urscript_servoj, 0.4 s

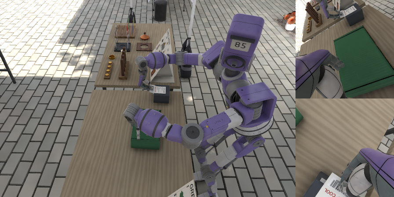R joints 70 56 -40 83 69 -104 28, 438 -364 81, -69 15 -70, 69 -15 -71, 0, tips 15 37 124, 21 51 125, 4 51 125, -13 48 122. L joints 104 21 -73 62 96 -83 -53, 574 60 145, -4 21 -98, 4 98 21, 96, tips 15 12 123, 21 -106 124, 4 -106 125, -13 -107 122. Torso joints 429. Base. Camera 647 856 1108, -12 -73 -67, -99 14 1
servoj([1.2263, 0.9801, -0.6899, 1.4547, 1.2081, -1.8086, 0.4891]) # right
rq_move(255) # right
set_thumb([0.015, 0.037, 0.124]) # right
set_index([0.021, 0.051, 0.125]) # right
set_middle([0.004, 0.051, 0.125]) # right
set_ring([-0.013, 0.048, 0.122]) # right
servoj([1.8090, 0.3674, -1.2697, 1.0869, 1.6670, -1.4452, -0.9236]) # left
rq_move(0) # left
set_thumb([0.015, 0.012, 0.123]) # left
set_index([0.021, -0.106, 0.124]) # left
set_middle([0.004, -0.106, 0.125]) # left
set_ring([-0.013, -0.107, 0.122]) # left
set_torso([0.429])
set_base([0.000, 0.000, 0.0000])

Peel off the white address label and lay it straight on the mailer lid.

servoj([1.2337, 0.9970, -0.6766, 1.4883, 1.2244, -1.8348, 0.5066]) # right
set_thumb([0.016, 0.050, 0.120]) # right
set_index([0.020, 0.045, 0.122]) # right
set_middle([0.004, 0.049, 0.123]) # right
servoj([1.8091, 0.3680, -1.2696, 1.0881, 1.6670, -1.4453, -0.9230]) # left
set_thumb([0.015, 0.013, 0.123]) # left
set_index([0.021, -0.105, 0.124]) # left
set_base([0.000, 0.000, 0.0001])
